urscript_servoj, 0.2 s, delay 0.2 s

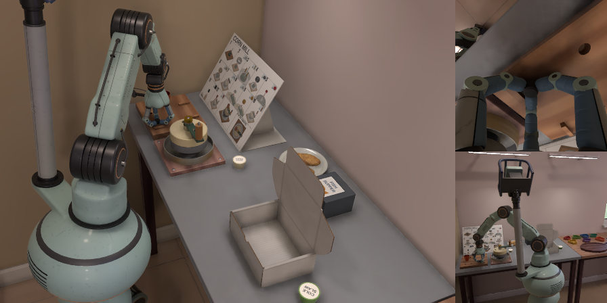R joints -40 40 93 -7 42 39, 403 352 28, 0 0 -100, 100 9 0, 14, tips 0 -16 132, 13 7 131, -12 7 132. Torso joints 291. Base. Camera -474 -962 1082, 55 58 -60, 74 -67 3
servoj([-0.6969, 0.7020, 1.6262, -0.1135, 0.7257, 0.6848])
rq_move(230)
set_thumb([0.000, -0.016, 0.132])
set_index([0.013, 0.007, 0.131])
set_middle([-0.012, 0.007, 0.132])
set_torso([0.291])
set_base([0.000, 0.000, 0.0000])

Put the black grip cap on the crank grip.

servoj([-0.6959, 0.5693, 1.6372, -0.1001, 0.8457, 0.6561])
rq_move(255)
set_thumb([0.000, -0.011, 0.128])
set_index([0.006, 0.003, 0.127])
set_middle([-0.004, 0.002, 0.126])
